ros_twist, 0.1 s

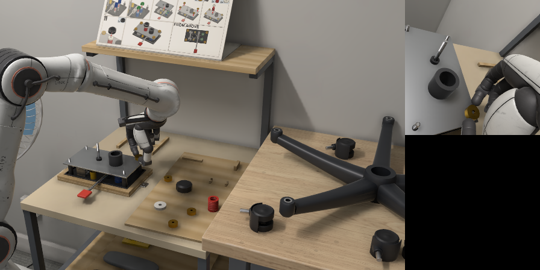R 615 -44 56, 2 4 -100, 59 80 5, 15, tips 25 40 154, 25 90 157, 9 63 100, -14 58 88, -30 58 79. Base. Camera -494 -785 785, 81 39 -44, 43 -90 1

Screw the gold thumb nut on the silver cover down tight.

twist: {linear: {x: 0.000, y: 0.000, z: 0.000}, angular: {x: 0.00, y: 0.00, z: 0.00}}
gripper: {position: 0.011}
thumb: {thumb_x: -0.056, thumb_y: 0.027, thumb_z: -0.002}
index: {index_x: 0.062, index_y: -0.024, index_z: -0.003}
middle: {middle_x: 0.000, middle_y: 0.000, middle_z: 0.000}
ring: {ring_x: 0.000, ring_y: 0.000, ring_z: 0.000}
little: {little_x: 0.000, little_y: 0.000, little_z: 0.000}
cmd_vel: {linear: {x: 0.000, y: 0.000}, angular: {z: 0.00}}
